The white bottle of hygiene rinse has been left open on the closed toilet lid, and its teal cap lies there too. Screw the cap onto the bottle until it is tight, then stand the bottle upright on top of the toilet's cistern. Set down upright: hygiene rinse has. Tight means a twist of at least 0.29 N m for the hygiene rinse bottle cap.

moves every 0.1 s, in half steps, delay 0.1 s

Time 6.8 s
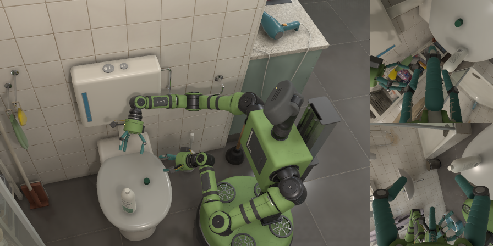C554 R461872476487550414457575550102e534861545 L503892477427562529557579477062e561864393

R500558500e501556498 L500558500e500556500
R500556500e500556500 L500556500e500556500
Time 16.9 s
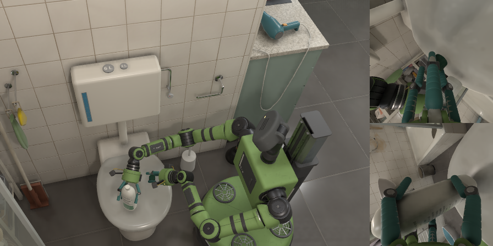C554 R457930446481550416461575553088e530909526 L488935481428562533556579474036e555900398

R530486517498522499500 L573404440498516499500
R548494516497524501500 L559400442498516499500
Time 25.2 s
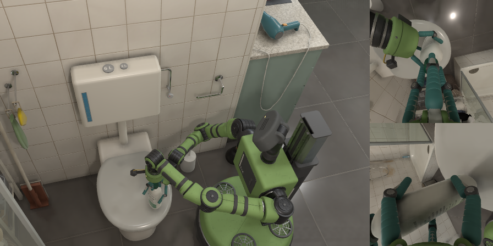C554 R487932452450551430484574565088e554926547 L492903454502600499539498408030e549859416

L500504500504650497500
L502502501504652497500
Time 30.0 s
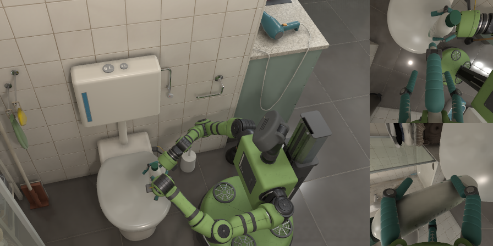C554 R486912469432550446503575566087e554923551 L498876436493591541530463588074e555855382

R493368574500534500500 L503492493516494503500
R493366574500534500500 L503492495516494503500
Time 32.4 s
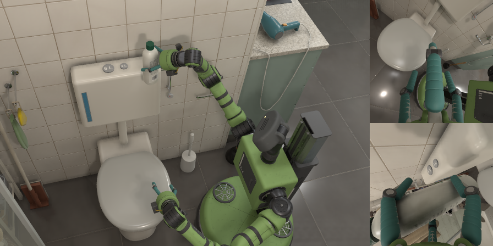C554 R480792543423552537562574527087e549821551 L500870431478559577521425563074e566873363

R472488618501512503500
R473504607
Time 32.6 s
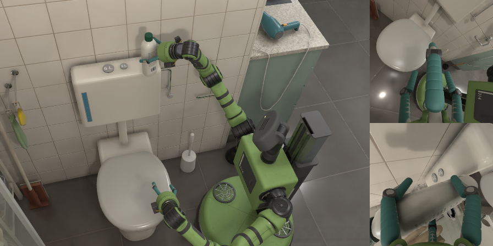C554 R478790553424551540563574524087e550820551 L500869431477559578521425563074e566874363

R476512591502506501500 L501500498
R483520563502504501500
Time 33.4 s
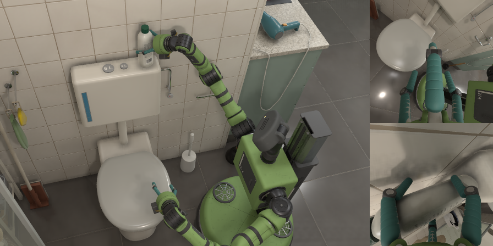C554 R473796569425550544563574523087e550826558 L500870431477559578521425563074e567874362

hold
hold
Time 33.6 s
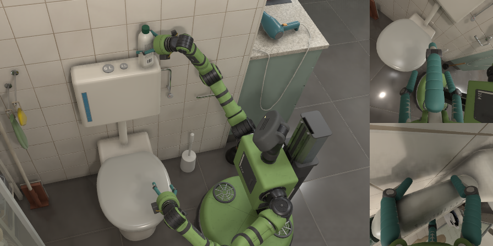C554 R474796569425550544563574523087e550826559 L500869430477559578521425563074e567874362

hold
R499508502501500498514
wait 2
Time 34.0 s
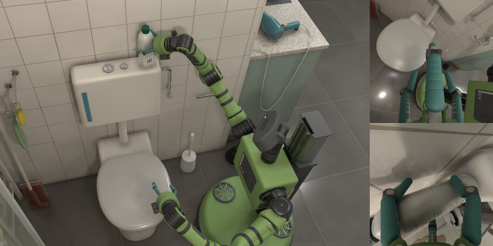C554 R474796569425550544563574523087e550826559 L500869430477559578521425563074e567874362

hold
R505496498
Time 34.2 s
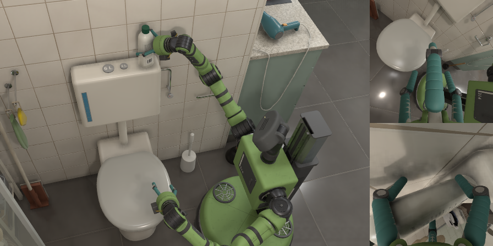C554 R473797569426550544563574523102e550827559 L500870430477559578521425563074e567874362

R512492494
R522484486
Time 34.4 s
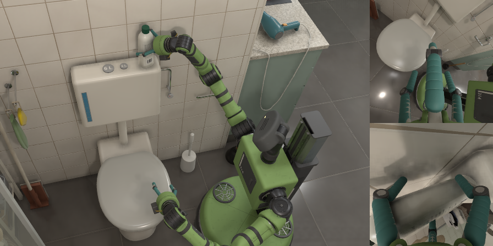C554 R473797569426550544563574523102e550827559 L500870430477559578521425563074e567874362

R535476479
R544468473
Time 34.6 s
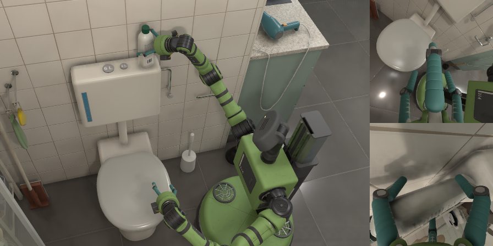C554 R475796568426550544563574523102e551826559 L500869431477559578521425563074e567874362

R553462468
R562458463
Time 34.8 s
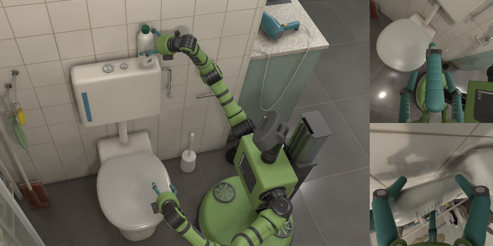C554 R478793566426550544563574523102e552825559 L500869430477559578521425563074e567874362

R568454460
R567456462
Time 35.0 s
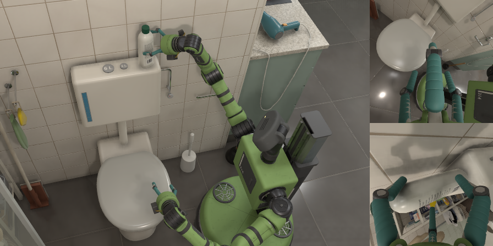C554 R483790563425550544563574523102e553823558 L500869431477559578521425563074e567874362

R559460466e527466482
R543472476e526472488
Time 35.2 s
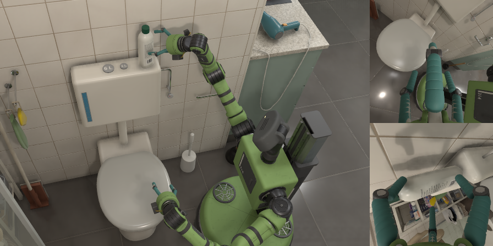C554 R488786560425550544563574523102e554820556 L500869430477559578521425563074e567874362

R524484487
hold
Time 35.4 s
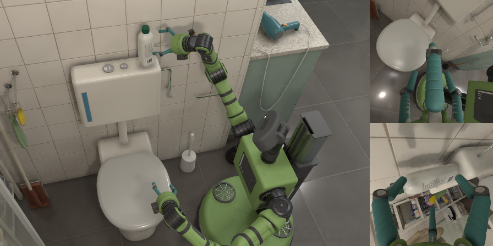C554 R493783557425550544563574523102e557818555 L500870430477559578521425563074e567874362

hold
hold
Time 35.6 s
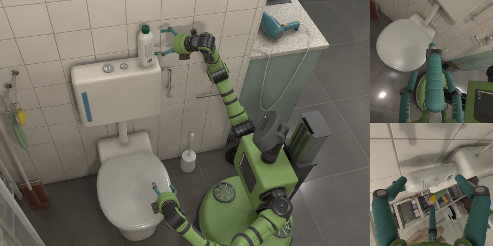C554 R494783557425550544563574523102e558817555 L500869430477559578521425563074e567874362

hold
hold
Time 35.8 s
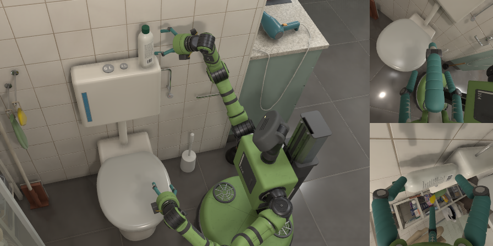C554 R494783557426550544563574523102e558817555 L500869431477559578521425563074e567874362

hold
hold
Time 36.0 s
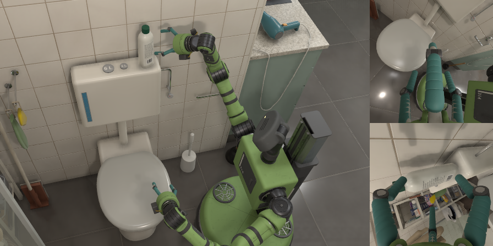C554 R494783557426550544563574523102e558817555 L500869430477559578521425563074e567874362

hold
hold
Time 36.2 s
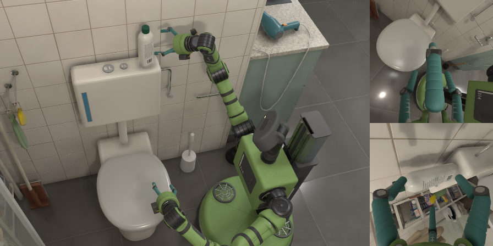C554 R494783557426550544563574523102e558817555 L500869431477559578521425563074e567874362

hold
hold
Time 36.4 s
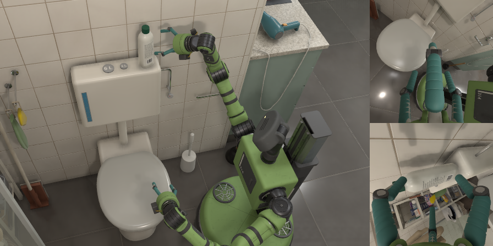C554 R494783557426550544563574523102e558817555 L500869430477559578521425563074e567874362

done
